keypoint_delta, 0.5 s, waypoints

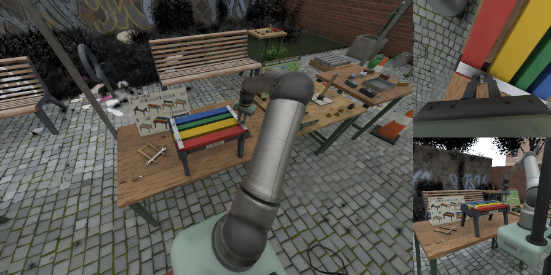R 206 593 661, 0 100 -1, -80 1 60, 21. Camera 863, 0 75 67, 100 0 0

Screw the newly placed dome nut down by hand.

R501500500504500511492499488
